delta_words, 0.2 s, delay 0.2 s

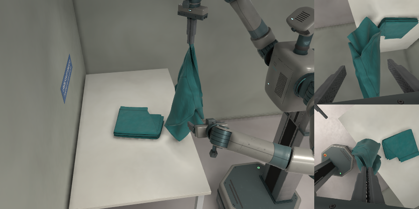R 156 539 1213, 1 100 0, -80 0 59, 3. L 197 817 937, -12 49 86, -99 0 -14, 102. Base. Camera 2007, 0 60 80, 100 1 0

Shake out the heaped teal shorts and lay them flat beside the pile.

R left 2 up 2 away 2 cw 9 open 1 L left 2 down 4 away 16 tipaway 1 ccw 4 tipleft 1
